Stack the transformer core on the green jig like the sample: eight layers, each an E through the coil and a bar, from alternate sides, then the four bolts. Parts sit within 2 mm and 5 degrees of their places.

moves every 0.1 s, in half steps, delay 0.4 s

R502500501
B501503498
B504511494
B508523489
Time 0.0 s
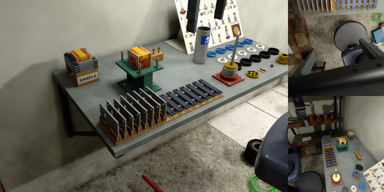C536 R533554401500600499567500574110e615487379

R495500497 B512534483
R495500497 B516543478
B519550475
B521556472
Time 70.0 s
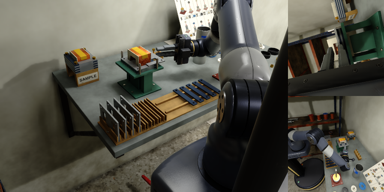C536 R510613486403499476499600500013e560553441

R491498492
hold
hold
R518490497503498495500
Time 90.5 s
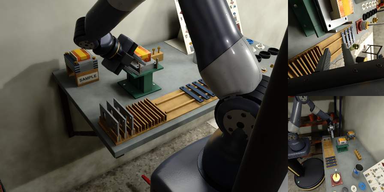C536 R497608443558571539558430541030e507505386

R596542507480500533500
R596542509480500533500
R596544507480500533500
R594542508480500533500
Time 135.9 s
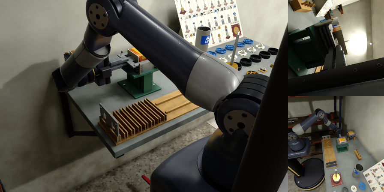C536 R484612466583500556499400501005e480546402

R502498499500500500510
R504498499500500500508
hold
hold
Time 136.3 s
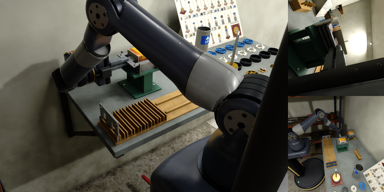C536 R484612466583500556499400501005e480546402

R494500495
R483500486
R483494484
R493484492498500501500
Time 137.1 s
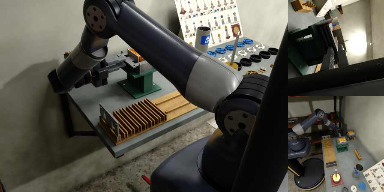C536 R481612463583499556499400501013e479547400

R515498508
hold
hold
R488490487498500507500
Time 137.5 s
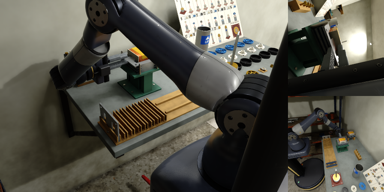C536 R484610465583500556499400502013e481544401

R476480474493500512500
R478476469487500520500
R492478471481500526517
R508486471478500531500
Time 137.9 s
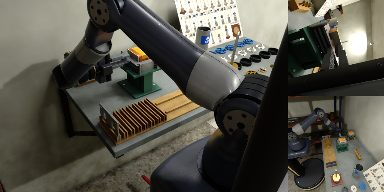C536 R485610466583500556499400502013e481544402

R522494467478500533500
R535502463478500533500
R543506460478500531500
R546508457476500532500
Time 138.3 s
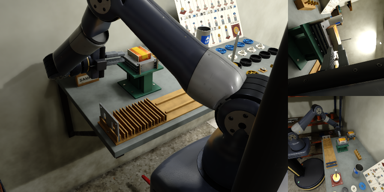C536 R481605460582517555513401511016e483534396

R544508458477500534500
R544508458478502533500
R547510461478502531500
R553514468478500531500
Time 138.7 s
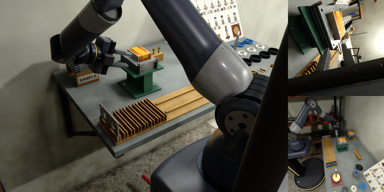C536 R487606453574544550536410526030e493518391

R567518478478500531500
R581526493478500531500
R593532506480500531500
R598534515483500528500
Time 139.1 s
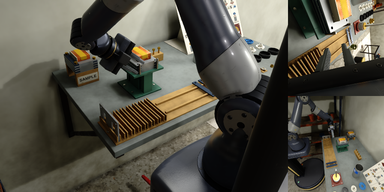C536 R496608444561568541556427539030e507505386

R600534521483500526500
R598534521484500525500
R598534521484500525500
R598534521484500525500
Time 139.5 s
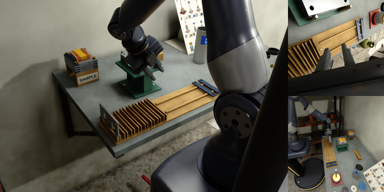C536 R513613442542586528571450549030e524497384

R598534523484500525500
R596532522484500525500
R591530519486500523500
R573524516489498520500
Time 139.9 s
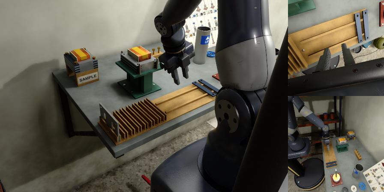C536 R534621446523596517579471554030e537495389

R551516510491498513500
R526508503495500506500
hold
hold
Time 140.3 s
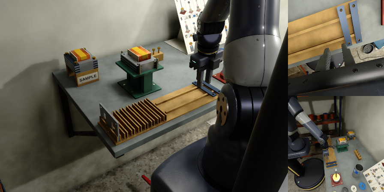C536 R555628451504600506583494555030e551499399

R500498500
hold
R502506499500500500495
R506518498
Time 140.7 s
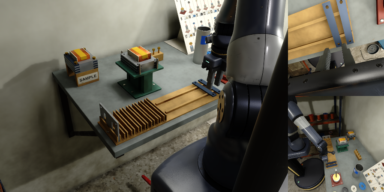C536 R562631453498600502583501555030e557502403

R510528497
R513536496
R510532497
R506526498
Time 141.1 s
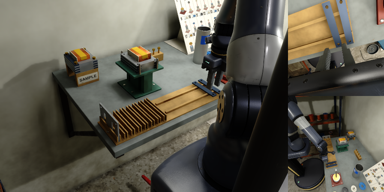C536 R562631453498600502583501555026e557502403

R502514499
hold
hold
R499500498500498500475
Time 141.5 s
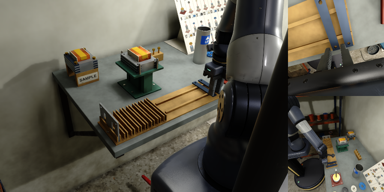C536 R564638452498600502583501555025e559506408

hold
hold
R500498500
R500494500
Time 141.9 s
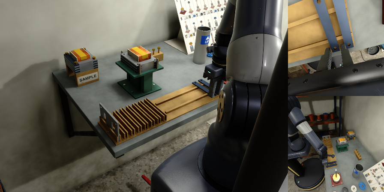C536 R564640452498600502583501555025e559507410

R498474499
R490448495
R475424486
R459406481
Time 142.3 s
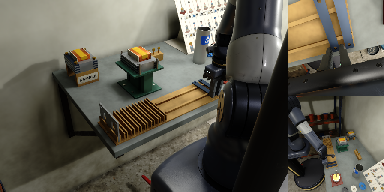C536 R564640452498600502583501556018e559507410

R452400477
R450402477
R442408486
R430416495
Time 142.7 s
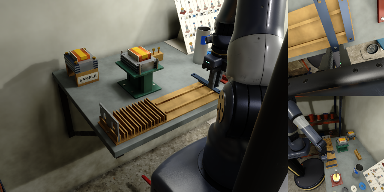C536 R561627451498600502583501556018e557501402

R417440516
R408468535501500502500
R404490549
R404502555
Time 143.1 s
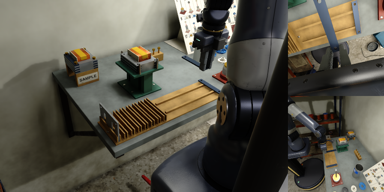C536 R548607447498600502583501556018e551492384

R407512558
R415518558
R439524549
R466526535
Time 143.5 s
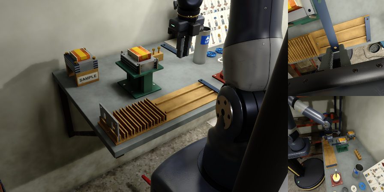C536 R528600455498600502583501556018e545492384

R487516518
R497504505
hold
hold
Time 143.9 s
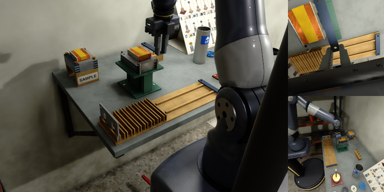C536 R512605466498600502583501556018e537499396

R498504499
R494510500
R494512500499500498500
R498512499498500499500
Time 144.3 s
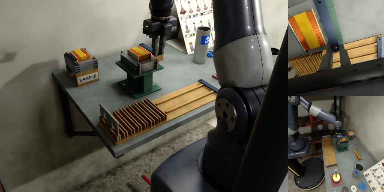C536 R511606468497600502583501556018e535501399

R499512498498500499500
R501510498497500497500
R499506498
R498502499498500501510
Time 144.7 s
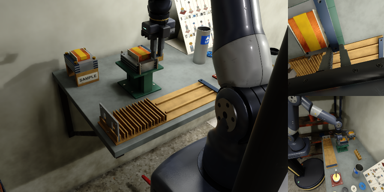C536 R510609468498600501583501556018e534502400

R499498498500500500505
R501498498
hold
hold
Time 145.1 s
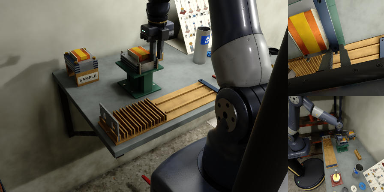C536 R509611468500600499583501556018e533503402

hold
R506478492
R510460478501500502493
R507466446503500503500
R494486414506500505500
R466502406510500505500
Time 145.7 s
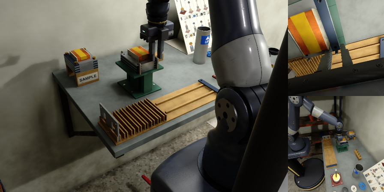C536 R509611467500600499583500556023e533503402

R444510408513500509500
R435514413511500509500
R432512411511500509500
R432512411513500509500
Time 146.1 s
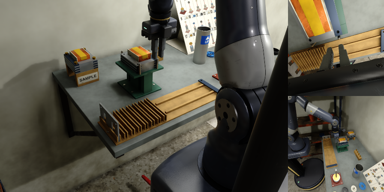C536 R510605457498600502583501556016e536496391

R432514409513500509500
R435514413511500509500
R436512415512500511500
R433514413512500511500
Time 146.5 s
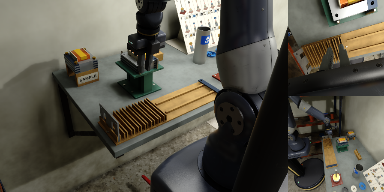C536 R497608437492599511583500556016e535492378

R437518418511500509500
R458530448506500507500
R480538473
R493528492501500502500
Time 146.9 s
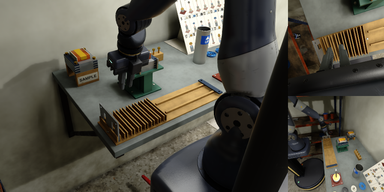C536 R482610418486597521583500556016e533490369

hold
hold
hold
hold
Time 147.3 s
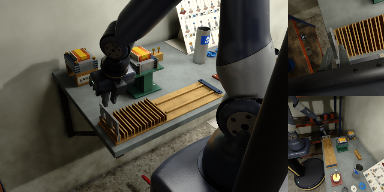C536 R473617406482595526583500556016e526491367

hold
R501500504
hold
R501498502
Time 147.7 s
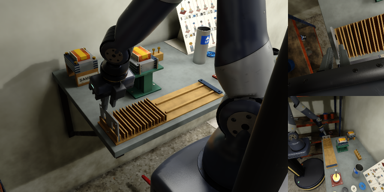C536 R472618405482595526583501556016e525492367

hold
hold
R502516499
R502532499
R502538499
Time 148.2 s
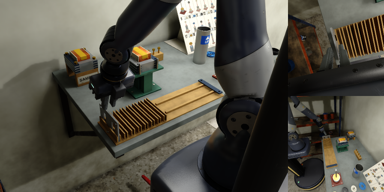C536 R472618406482595526583501556016e525492367

R502532499
R501520498
hold
hold
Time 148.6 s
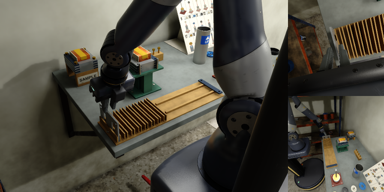C536 R472621406482595526583501556016e522493369

hold
R501498502500500500484
hold
hold
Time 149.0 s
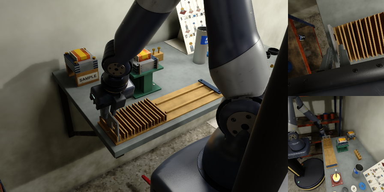C536 R472626405482595526583501556016e518495371

hold
hold
hold
R502492499
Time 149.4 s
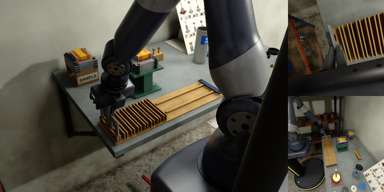C536 R472626405482595526583500556005e518495371

R502476499
R502456501
R502436501
R523434514497500503500
R557454538495500510500
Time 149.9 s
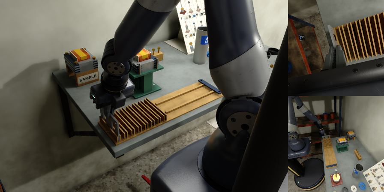C536 R472625405482595526583500556005e518495371

R579468556492500515500
R587470562492502515500
R584472561491500513500
R585474563490500515500
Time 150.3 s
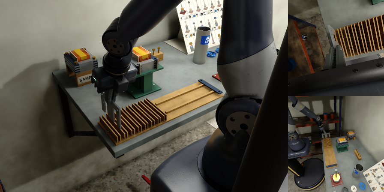C536 R475613408480595525583503556005e529490366

R584476565489500518500
R580478568489500518500
R580480573487500518500
R577482571487500518500
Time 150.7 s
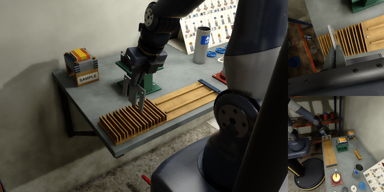C536 R493607421469593518582517554005e542488364

R575484572487500520500
R576484574486500523500
R572484577484500523500
R567484578484500523500
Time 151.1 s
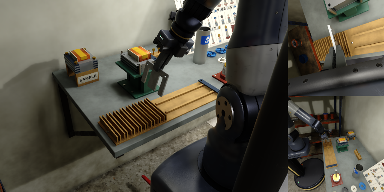C536 R511602436456589509579534551005e547489370

R547488576483500526500
R517494574480500531500
R491498569478500531500
R475502564480500531500
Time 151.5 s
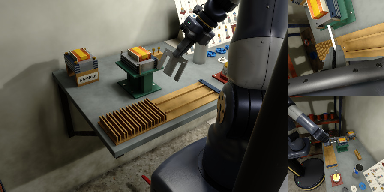C536 R527599453441581500571553547005e553494387

R467502564480500533500
R466502562478502533500
R469506557478502533500
R474508545480500533500
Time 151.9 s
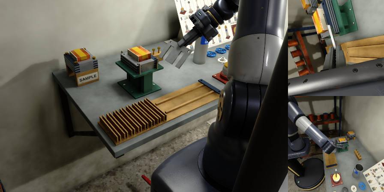C536 R529598469424564488557573537005e561505407

R477514534480500533500
R480518523478502531500
R483522513478500531500
R486522510480500533500
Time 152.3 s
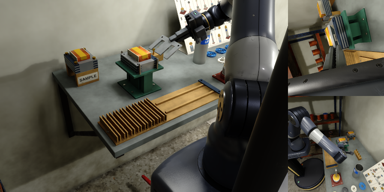C536 R522599482411542480537590524005e563522424

R488522508481500528500
R493514504485500521500
R496506501491500513500
R498502501
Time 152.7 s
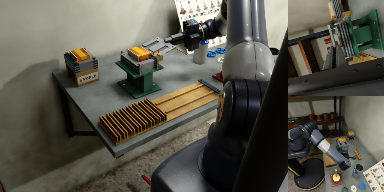C536 R518604487404516475514599509005e564539435

hold
R501496498501502502500
R501496498
hold
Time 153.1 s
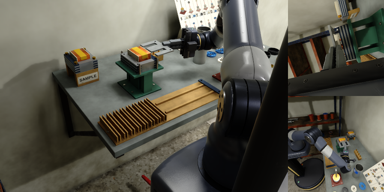C536 R517607488403500475500600500005e564550440

R497498497502500499500
R492498494503500497500
R490504495503500495500
R493516496
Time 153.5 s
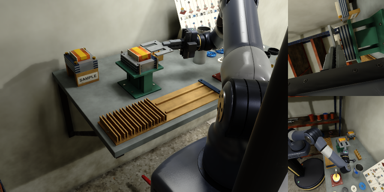C536 R517607488403500475500600500005e564551440

R496518495
R497510497
R494500495
R490498493501500502500
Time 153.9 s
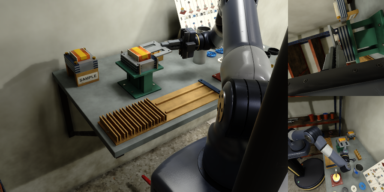C536 R515608488403503475503600502005e563549439

R484498488
R481498485499500502500
R479500485497500503500
R479500485497500505500
